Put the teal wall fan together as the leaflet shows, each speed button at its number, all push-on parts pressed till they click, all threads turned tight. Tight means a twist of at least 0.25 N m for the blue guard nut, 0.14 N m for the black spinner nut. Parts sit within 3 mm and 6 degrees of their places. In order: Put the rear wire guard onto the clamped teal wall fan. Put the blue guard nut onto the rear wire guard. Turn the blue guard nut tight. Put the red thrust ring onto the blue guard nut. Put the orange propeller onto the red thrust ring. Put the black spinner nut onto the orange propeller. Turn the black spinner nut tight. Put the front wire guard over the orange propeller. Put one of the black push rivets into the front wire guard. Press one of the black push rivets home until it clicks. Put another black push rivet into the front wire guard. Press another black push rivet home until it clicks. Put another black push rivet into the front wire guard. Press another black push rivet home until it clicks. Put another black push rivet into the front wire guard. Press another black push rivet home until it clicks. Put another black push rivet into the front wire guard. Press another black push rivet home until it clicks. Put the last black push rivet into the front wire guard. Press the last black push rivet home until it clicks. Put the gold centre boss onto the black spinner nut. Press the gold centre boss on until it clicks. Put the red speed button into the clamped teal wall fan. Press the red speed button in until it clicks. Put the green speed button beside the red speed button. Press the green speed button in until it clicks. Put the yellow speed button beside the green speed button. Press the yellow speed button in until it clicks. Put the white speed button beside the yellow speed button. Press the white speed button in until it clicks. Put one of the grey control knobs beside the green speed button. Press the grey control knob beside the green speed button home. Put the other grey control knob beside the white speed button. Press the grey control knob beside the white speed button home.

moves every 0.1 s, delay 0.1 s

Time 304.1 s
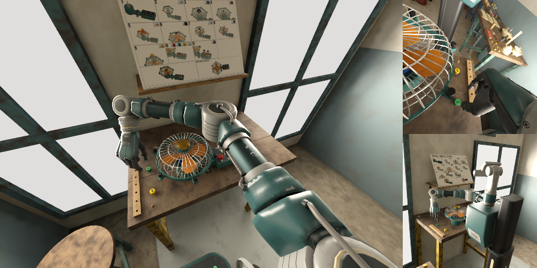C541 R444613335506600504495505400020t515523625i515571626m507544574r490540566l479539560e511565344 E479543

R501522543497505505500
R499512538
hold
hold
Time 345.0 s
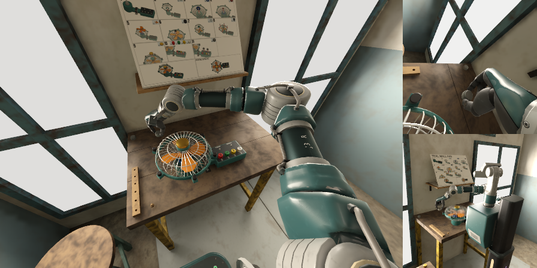C541 R454599368493599509410490543011t515528624i515564625m506544565r490541557l479540552e555552346 E479543

R550474506t503517495m500501499r499501499l500501499
R556484505499500500500e575489459
R558491503497497498500
R559498500496495497500
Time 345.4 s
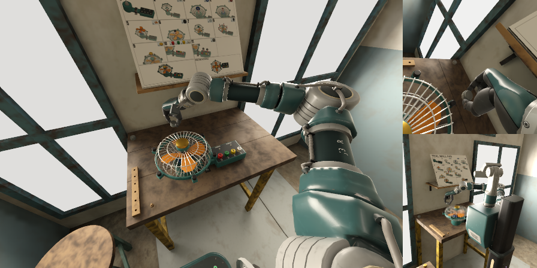C541 R475588370489598514414484548012t515528624i515564625m506545563r490542556l478541551e575550338 E479543

R559502499496494496500
R558507497495494495500
R555512494495494495500
R549520489494493495500
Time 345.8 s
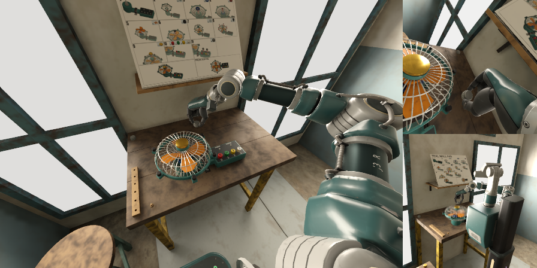C541 R500589368493599509410490542012t515528624i515564625m506545563r490542556l478541551e592553327 E479543

R543528484494492496500
R533535482494493496500
R524538484495494497500
R512534491
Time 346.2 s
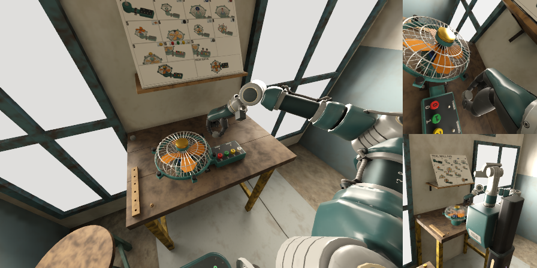C541 R519602360500600501406499533012t515528624i515564625m506545563r490542556l478541551e603559315 E479543

R505526498
R501514502
R501505503499500500500
hold
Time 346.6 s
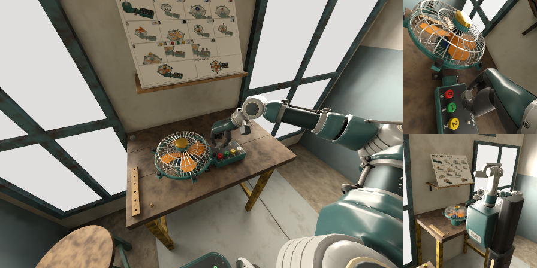C541 R522611358501600500405501531012t515528624i515564625m506545563r490542556l478541551e604561314 E479543

hold
R500503503
R500505503
R500508503
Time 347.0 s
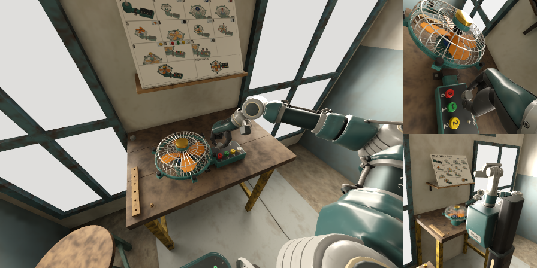C541 R522611358501600499405501531012t515528624i515564625m506545563r490542556l478541551e604561314 E479543

R500508504
R500507504
R500506503
hold
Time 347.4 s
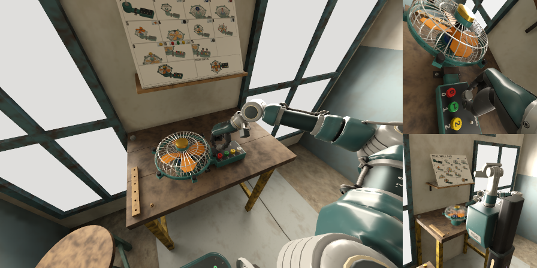C541 R522614358501600499405501531012t515528624i515564625m506545563r490542556l478541551e604561314 E479543

hold
hold
Rt500509498i501491498
Rt501500500i500499500
Rt500499500i500501500
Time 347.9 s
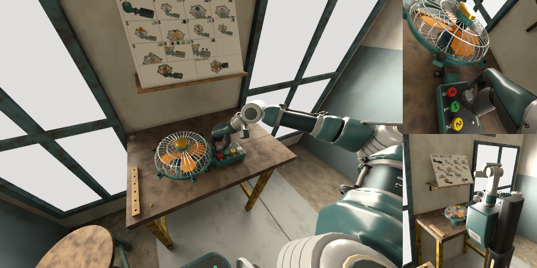C541 R522615358501600499405501531012t515527624i515564625m506545563r490542556l478541551e604562314 E479543

Rt500499500i500501500
Rt500498500i500502500
Rt500498500i500502500
Rt500497500i500503500
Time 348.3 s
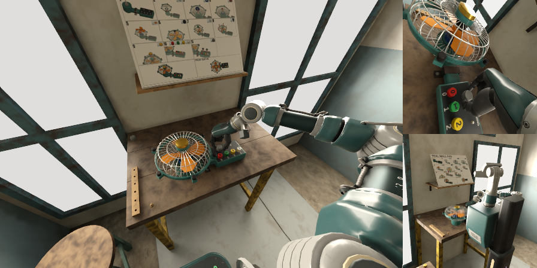C541 R522615358501600499405501531016t515525624i515566626m506545563r490542556l478541551e604562314 E479543

Rt500498500i500504500m500499504r500500503l500500502
Rm500499506r500499504l500499503
Rm500500506r501497504l501498506
Rm500500506r500499505
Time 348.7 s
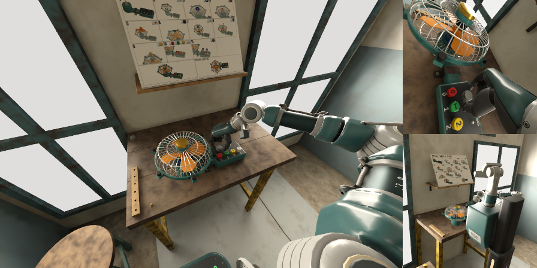C541 R522615358501600499405501531019t515523624i515571626m506544566r490542559l478541553e604562314 E479543

Rm500500505r500500504l500500503
R501498503m500499504r500501503l500500502
R501494503m500500502r500500502l500500502
R500491503r500500502
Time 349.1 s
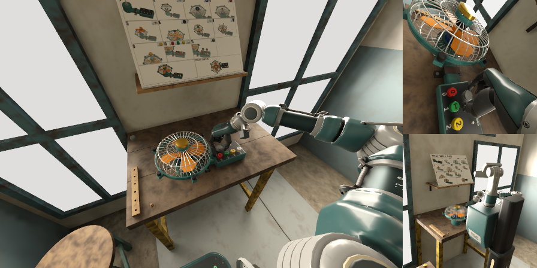C541 R522615358501600499405501531020t515523624i515571626m507544573r490540564l478540558e604562314 E479543

R498489504
R495490506500504500500
R491494510500510500500
R489498511499514500500
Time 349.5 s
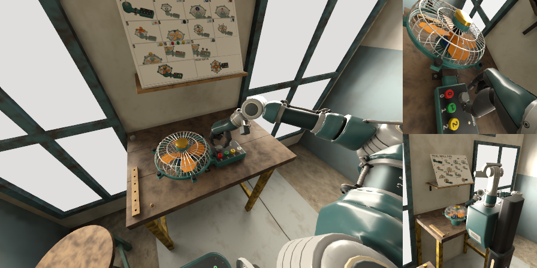C541 R521610359501600500406501534020t515523624i515571626m507544574r490540566l478539559e603561315 E479543

R489501510499514500500
R492502508500510500500e520496470
R496504505500505500500
R498506504
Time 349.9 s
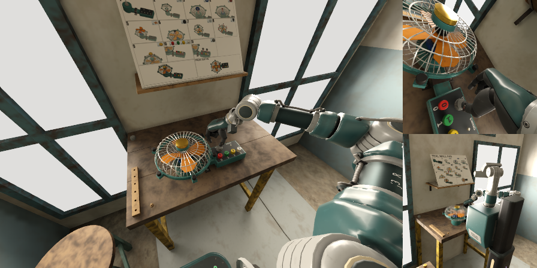C541 R517611361501600499413501549020t515523624i515571626m507544574r490540566l478539559e602560317 E479543

R500509503
R500509503
R501513503
R501515503t500500501
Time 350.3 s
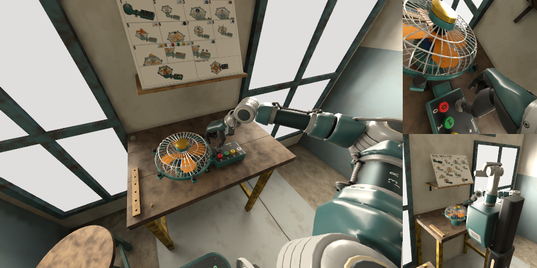C541 R517612362501600500413501550021t515522624i515571626m507544574r490540566l478539559e601561318 E479543

hold
R502510504
R503502504t502502501
R503498504t503502501
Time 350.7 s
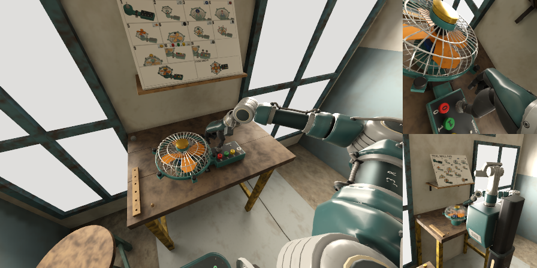C541 R516613362502600499413502549021t513521624i515571626m507544574r490540566l478539559e601561319 E479543

hold
hold
R500499502500500501500t500499500
hold
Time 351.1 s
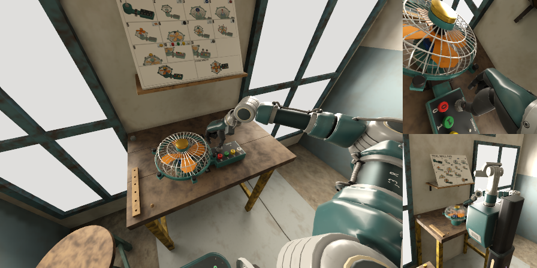C541 R517612361502600499413502550019t516523625i515571626m507544574r490540566l478539559e601561317 E479543

hold
R499492504
R496485507499501501500t500499500i500501500
R489484514499502502500t500497500i500504500
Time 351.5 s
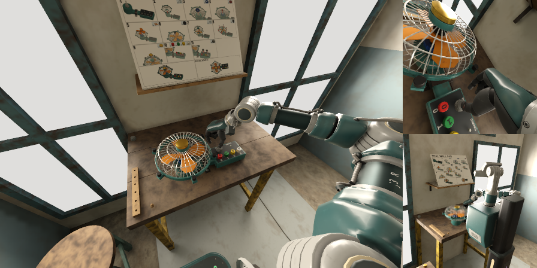C541 R517611361501600499413501550021t515522625i515571626m507544574r490540566l478539559e602561317 E479543

R481490522499504503500i500503500e510493485
R470497534499507505500e502490496
R462503542498510506500e497492503
R455507542497512506500
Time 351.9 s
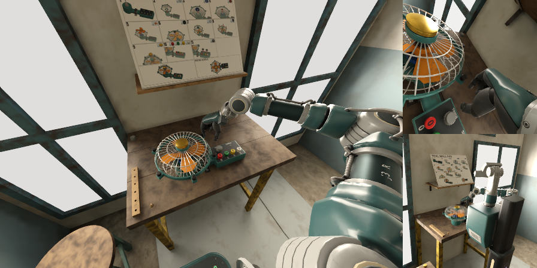C541 R509606369497600499416498555025t515519625i515574626m507544574r490540566l478539559e595557324 E479543

R452509540498513506500
R450510536499515506500
R448510533499516506500
R447510530499516506500
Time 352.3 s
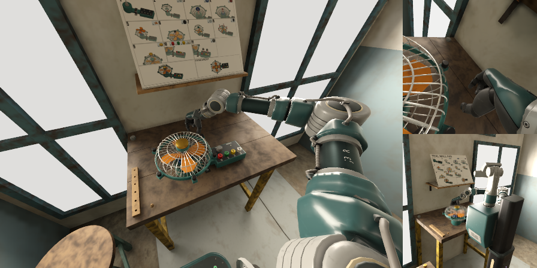C541 R488609379489599497426494567025t515519625i515574626m507544574r490540566l478539559e579558336 E479543

R446511528498517506500e483494508
R447511527498517506500e480494508
R447511528498518505500e476495508
R447510529498518505500e474498507
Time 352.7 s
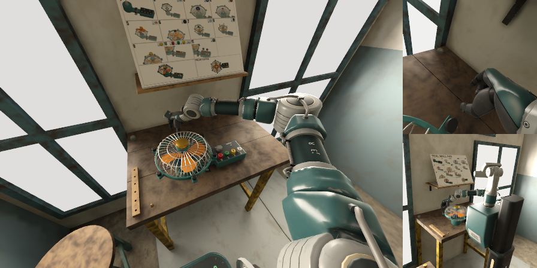C541 R464613383480598497440490579025t515519625i515574626m507544574r490540566l478539559e560561345 E479543

R446509531497519505500
R447506533496520504500
R448501536495521504500e465490502
R451498540495523503500
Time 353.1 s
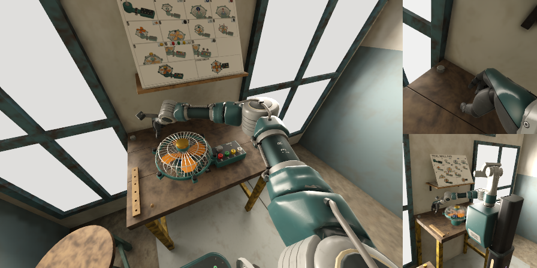C541 R437617386472596496459492591025t515519625i515574626m507544574r490540566l478539559e531567348 E479543

R456496546494524502500
R467499550495522501500
R481504554496520500500
R499510555499517498500
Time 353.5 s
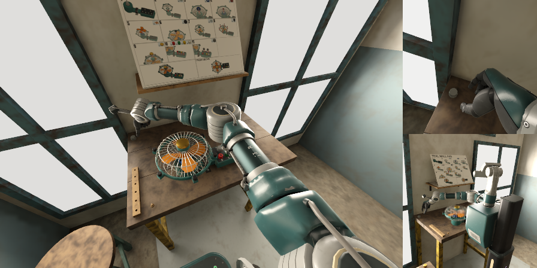C541 R417615387467594494475498597025t515519625i515574626m507544574r490540566l478539559e512568344 E479543

R511513555501515498500
R520511555
hold
R524501554501511497500
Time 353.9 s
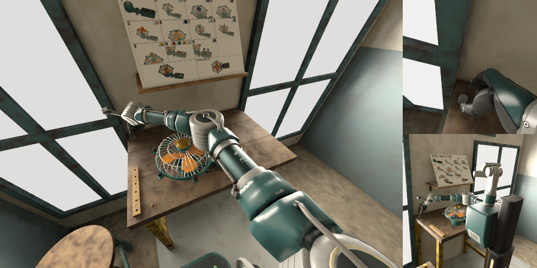C541 R411620388466594494481499598025t515519625i515574626m507544574r490540566l478539559e503572340 E479543

hold
hold
R521503551
R520506550500511497500
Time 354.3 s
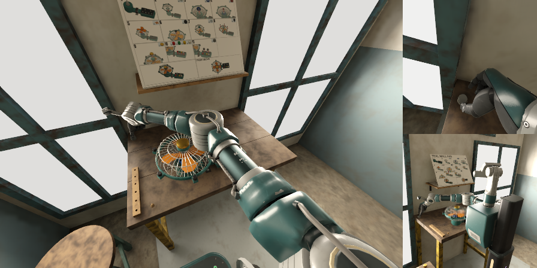C541 R411620388466594494481500598025t515519625i515574626m507544574r490540566l478539559e502572340 E479543

R519511548500510497500
R520514549t500506500i500496500
R521513551501511496500t500508500i500494500
R522510553501511496500t500507499i500493499
